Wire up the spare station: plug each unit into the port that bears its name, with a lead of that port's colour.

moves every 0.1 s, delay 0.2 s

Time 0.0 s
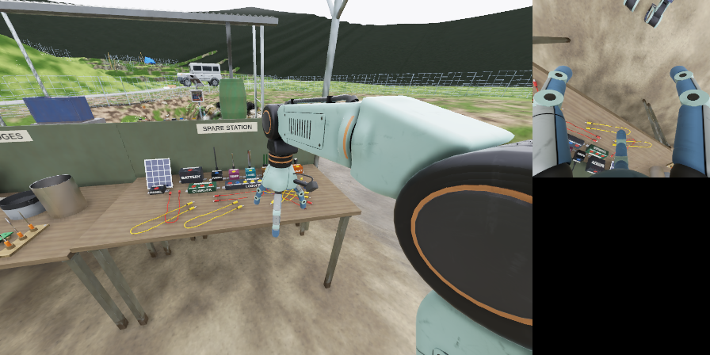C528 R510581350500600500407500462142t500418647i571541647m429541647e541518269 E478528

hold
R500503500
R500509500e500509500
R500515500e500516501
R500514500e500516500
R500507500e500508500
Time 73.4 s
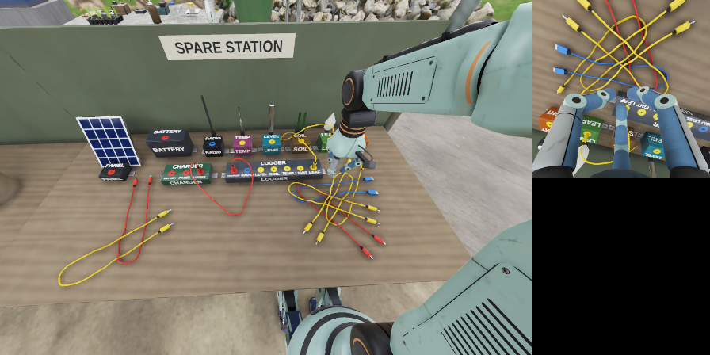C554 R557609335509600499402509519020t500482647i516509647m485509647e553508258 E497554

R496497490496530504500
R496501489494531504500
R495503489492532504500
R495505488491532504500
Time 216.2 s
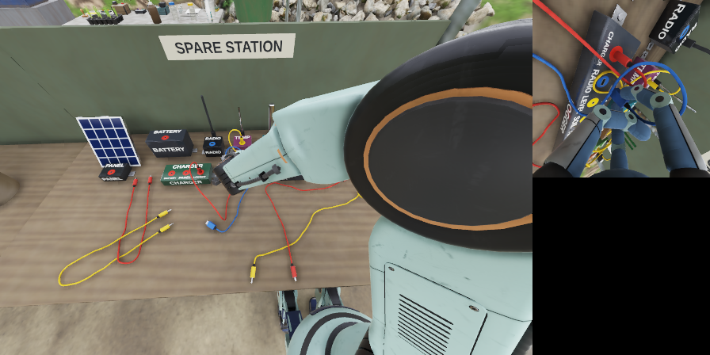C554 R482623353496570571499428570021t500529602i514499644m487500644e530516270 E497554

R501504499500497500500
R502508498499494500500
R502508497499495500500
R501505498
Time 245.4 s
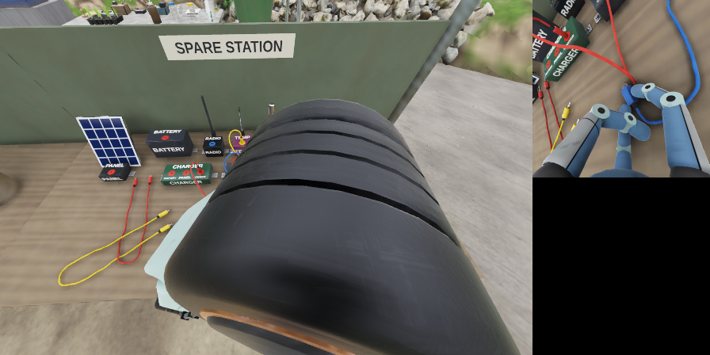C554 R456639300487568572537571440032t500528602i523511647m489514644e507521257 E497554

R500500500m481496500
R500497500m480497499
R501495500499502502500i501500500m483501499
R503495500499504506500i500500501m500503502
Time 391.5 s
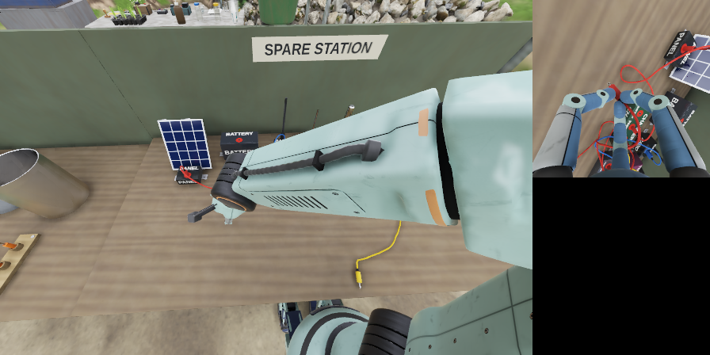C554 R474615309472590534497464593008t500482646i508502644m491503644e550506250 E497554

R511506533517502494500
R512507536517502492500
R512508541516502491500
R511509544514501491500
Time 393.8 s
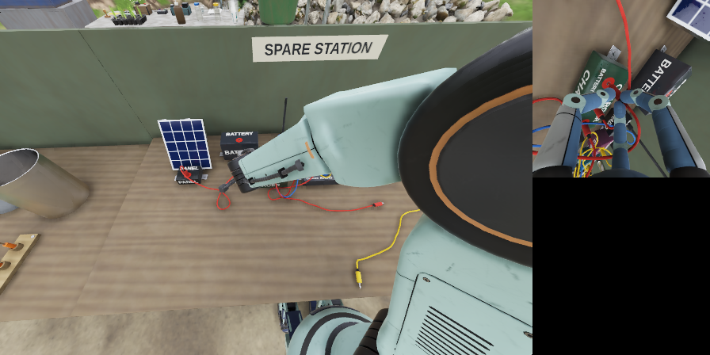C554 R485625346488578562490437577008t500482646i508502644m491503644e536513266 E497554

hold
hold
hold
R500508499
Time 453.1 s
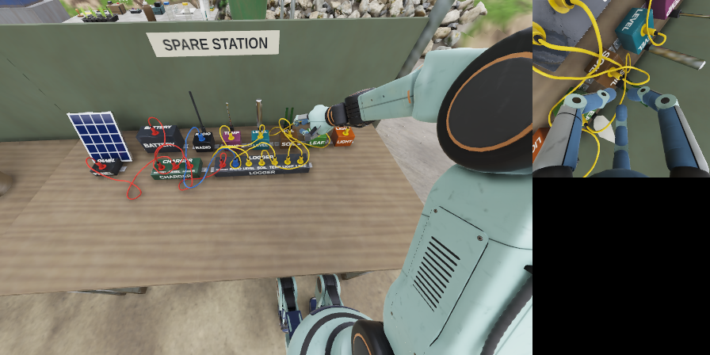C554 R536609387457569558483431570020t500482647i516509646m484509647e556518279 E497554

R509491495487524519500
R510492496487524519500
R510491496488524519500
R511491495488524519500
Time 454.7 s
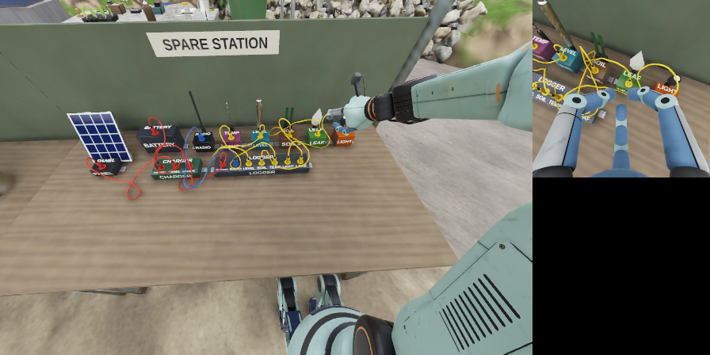C554 R561593376472569567593536502020t500482647i516509646m484509647e557509261 E497554

R530491485494526518500
R532492483495526517500
R534493482495526516500
R535494481496526516500
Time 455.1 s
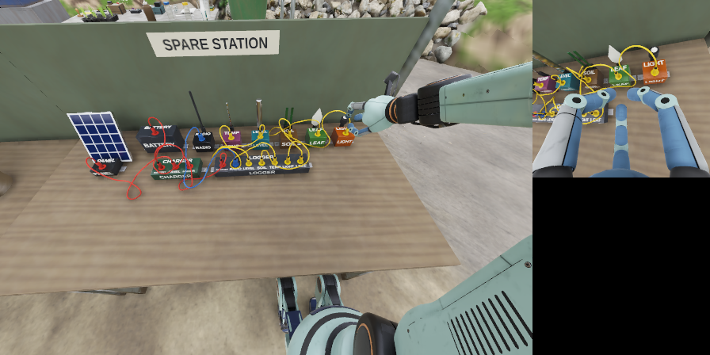C554 R574589370480568570573558464020t500482647i516509646m484509647e556507255 E497554

R538494479497526515500
R540494478498526513500
R542494476498525512500
R543495475499524511500
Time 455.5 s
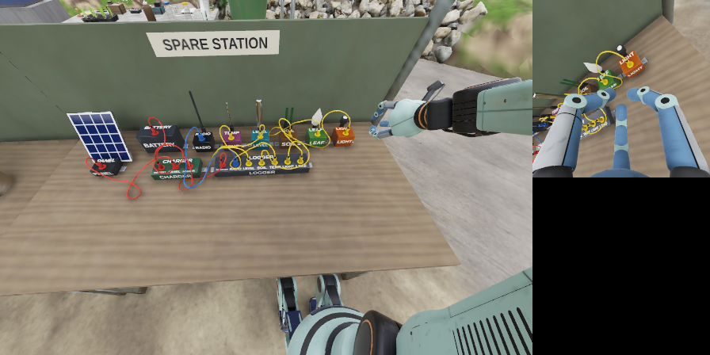C554 R590586361492569572538569439020t500482647i516509646m484509647e555506250 E497554

R544496474500523510500
R545496473500523509500
R545497471500521507500
R546498470500519505500
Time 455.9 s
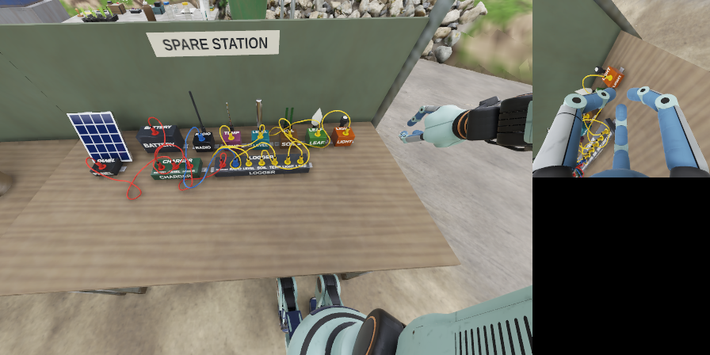C554 R609584350506569572502572431020t500482647i516509646m484509647e553505246 E497554

R545498468500511502500
R543499464
R530500459
R514500459
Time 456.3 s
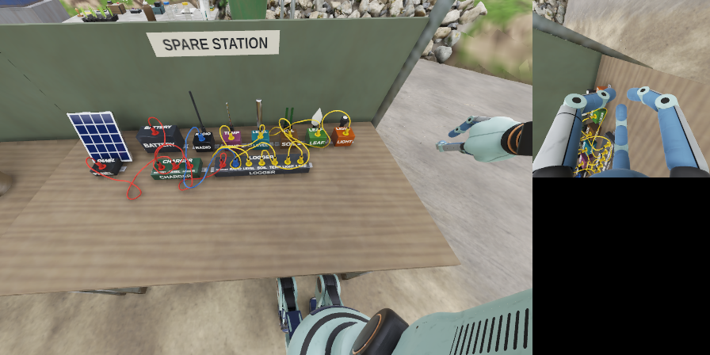C554 R629583336517569570483572433020t500482647i516509646m484509647e552505246 E497554

R502499474
R500500490
hold
hold
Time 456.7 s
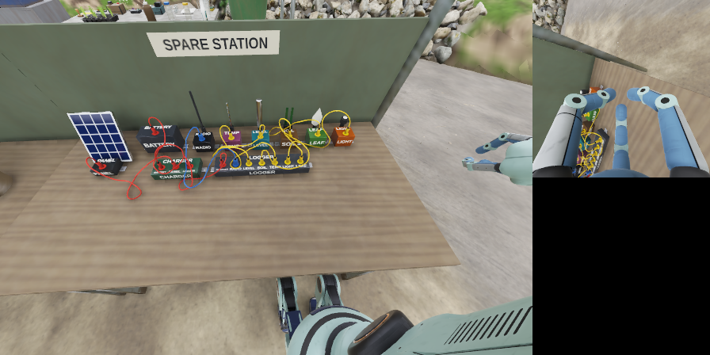C554 R635583323517569570483572433020t500482647i516509646m484509647e551505246 E497554

hold
hold
hold
hold
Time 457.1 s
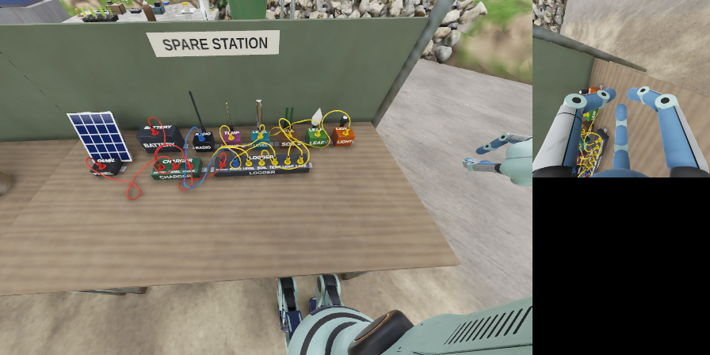C554 R635583323517569570483572433020t500482647i516509646m484509647e551505246 E497554

hold
hold
hold
hold
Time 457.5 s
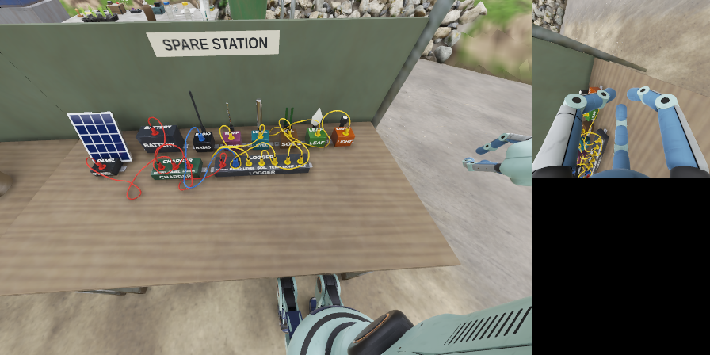C554 R635583323517569570483572433020t500482647i516509646m484509647e551505246 E497554

done
